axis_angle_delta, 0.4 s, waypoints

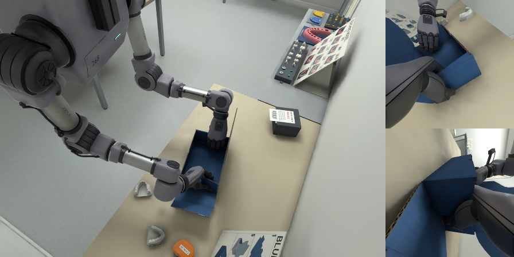R 428 -74 20, 69 9 -72, -5 100 7, 0, tips 13 40 123, 21 54 125, 5 52 126, -11 51 122, -29 53 109. L 400 137 19, 0 7 -100, -5 100 7, 3, tips 14 -38 123, 21 -56 124, 5 -57 123, -12 -57 122, -30 -57 109. Base. Camera 479 -512 944, -16 59 -79, 96 29 3

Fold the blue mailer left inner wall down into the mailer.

right position: -0.4 0.0 -0.8; rotation: 0.05 -0.60 0.80 0.4; thumb: 0.4 1.8 -0.7; index: -0.1 -1.0 -0.4; middle: 0.0 -0.6 -0.3; ring: 0.0 -0.2 -0.1; little: 0.0 0.0 0.0
left position: 0.1 0.1 0.0; rotation: -0.46 -0.89 0.03 10.8; gripper: 0.0; thumb: 0.4 -1.9 -0.8; index: -0.1 0.9 -0.3; middle: 0.0 0.1 0.0; ring: 0.0 0.4 -0.1; little: -0.1 0.2 0.0
base: 0.0 0.0 0.0
